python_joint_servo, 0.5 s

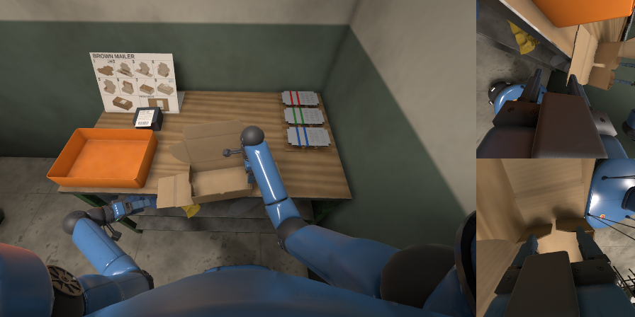R joints -18 19 93 0 -111 102, 518 -70 903, 1 0 -100, -99 -11 -1, 79. L joints 51 3 85 49 -99 -30, 419 372 828, 46 -61 -64, 9 -69 72, 53. Torso joints 712. Base. Head -3 56. Camera 98 -3 1626, 56 -3 -83, -5 -100 0
right.servo_j([-0.320, 0.327, 1.617, -0.004, -1.934, 1.783])
right.gripper.move(0.079)
left.servo_j([0.887, 0.061, 1.487, 0.852, -1.735, -0.530])
left.gripper.move(0.053)
torso.move(0.712)
base.move(0.000, 0.000, 0.000)
head.move(-0.052, 0.979)

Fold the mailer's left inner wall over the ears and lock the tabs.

right.servo_j([-0.319, 0.320, 1.591, 0.001, -1.905, 1.784])
right.gripper.move(0.080)
left.servo_j([0.801, 0.097, 1.285, 0.865, -1.563, -0.605])
base.move(0.000, 0.000, 0.001)
